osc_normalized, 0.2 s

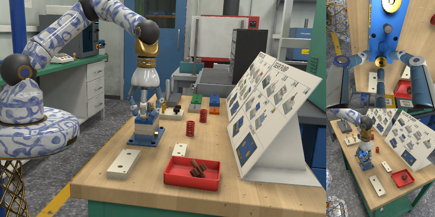R 485 51 945, -2 0 -100, 97 -25 -2, 47, tips 0 -32 147, 27 16 147, -27 16 146. Base. Camera 812 -840 1210, -28 93 -25, 96 29 4

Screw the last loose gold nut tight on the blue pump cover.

[0.000, 0.001, -0.001, 0.006, -0.012, 0.433, 0.38, 0.000, 0.018, 0.003, -0.016, -0.007, -0.001, 0.011, -0.008, 0.001, 0.000, 0.000, 0.000]
